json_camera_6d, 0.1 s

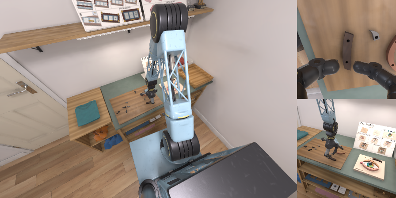R 20 11 1040, 0 57 82, -29 -78 55, 23, tips 0 -24 158, 30 124 157, 0 22 160, -30 124 157. Camera 904, 0 -59 -81
{"arm": {"position": [0.020, 0.011, 1.040], "rotation": [-0.956, 0.240, -0.171, -0.295, -0.785, 0.545], "gripper": 0.023, "thumb": [0.000, -0.024, 0.158], "index": [0.030, 0.124, 0.157], "middle": [0.000, 0.022, 0.160], "ring": [-0.030, 0.124, 0.157]}}

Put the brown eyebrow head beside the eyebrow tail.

{"arm": {"position": [0.017, 0.017, 1.044], "rotation": [-0.955, 0.239, -0.174, -0.296, -0.782, 0.548], "gripper": 0.023, "thumb": [0.000, -0.025, 0.158], "index": [0.030, 0.124, 0.157], "middle": [0.000, 0.022, 0.160], "ring": [-0.030, 0.124, 0.157]}}
